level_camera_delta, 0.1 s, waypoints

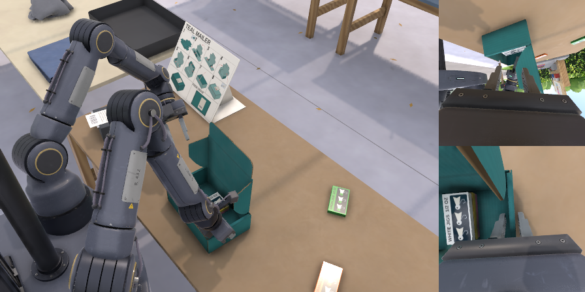R 23 1045 676, 38 88 27, 58 0 -81, 24. L -133 939 958, 35 57 -74, 93 -25 26, 40. Base. Camera 1098, 0 71 70, 100 0 0

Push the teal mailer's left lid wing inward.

R509521506500500502483 L539500502453468508500 B500500500
